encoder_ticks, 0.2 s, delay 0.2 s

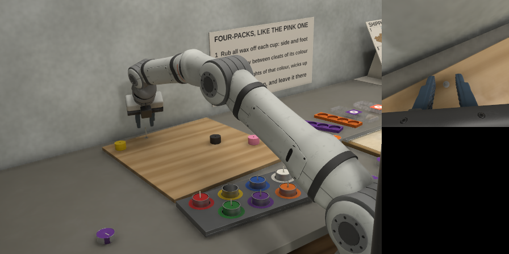R joints -3 58 44 -16 49 31, 900 3 65, 50 -18 -85, -34 -94 0, 32. Torso joints 351. Base. Camera -315 558 529, 81 -48 -35, -53 -84 -6
2009,2713,2550,1861,2601,2402,32,351,0,0,2048

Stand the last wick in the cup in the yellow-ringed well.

2009,2713,2566,1856,2585,2409,12,351,0,0,2048
